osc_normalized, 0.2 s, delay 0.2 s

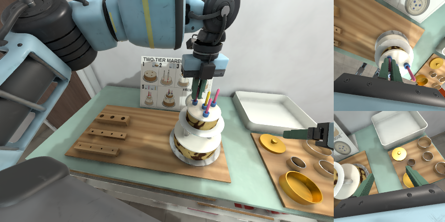R 477 -266 226, 60 0 -80, -1 -100 -1, 88. L 530 39 259, 0 0 -100, 39 -92 0, 7. Base. Head 20 43. Camera 207 28 473, 69 25 -68, 34 -94 0

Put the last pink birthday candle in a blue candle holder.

[0.000, 0.000, 0.000, 0.000, 0.000, 0.000, -0.60, -0.003, -0.001, 0.000, 0.000, 0.000, 0.000, 0.63, 0.000, 0.000, 0.000, 0.000, 0.000]
